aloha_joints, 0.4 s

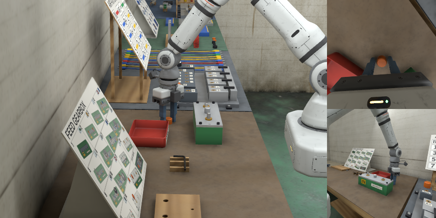R joints 14 39 106 0 35 25, 568 -131 13, 0 0 -100, -64 -77 0, 38. Torso joints 525. Base. Camera 408 1660 672, 9 -94 -33, -99 -10 1
[0.253, 0.689, 1.847, 0.001, 0.607, 0.442, 0.34, 0.525, 0.000, 0.000, 0.000]

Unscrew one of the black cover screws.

[0.253, 0.655, 1.848, 0.001, 0.639, 0.441, 0.34, 0.525, 0.000, 0.000, 0.000]
